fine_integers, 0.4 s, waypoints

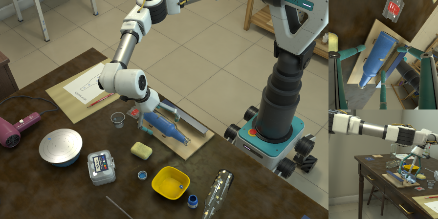R 563 -190 50, -41 0 -91, -91 2 41, 100, tips 0 -65 199, 45 26 200, -46 26 200. Camera 1181 463 1087, -47 -48 -74, -70 72 -3
56328,-18975,4985,19662,-20098,-4211,10034,0,-6492,19914,4541,2598,19961,-4555,2607,19972

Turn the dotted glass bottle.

56101,-19142,4569,22313,-22818,896,9396,0,-5339,19966,4602,2620,19962,-4573,2586,19987
